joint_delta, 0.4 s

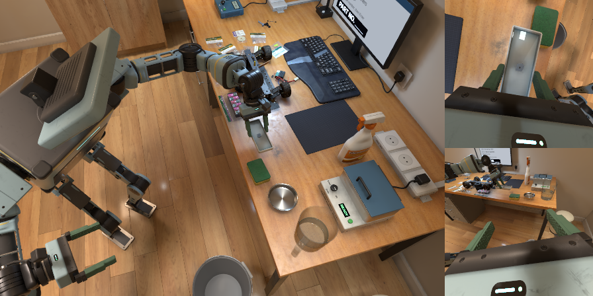R joints 65 39 9 128 -84 80 -25, 473 -216 1021, 43 86 -29, 90 -39 20, 110. L joints 103 65 -59 83 -89 76 -28, 616 430 840, 35 -29 -89, -67 -74 -2, 60. Torso joints 289. Camera 874 -236 1797, -30 46 -84, 86 50 -3

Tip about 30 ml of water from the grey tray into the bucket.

R501500500500500500501500 L510498475666458483720496
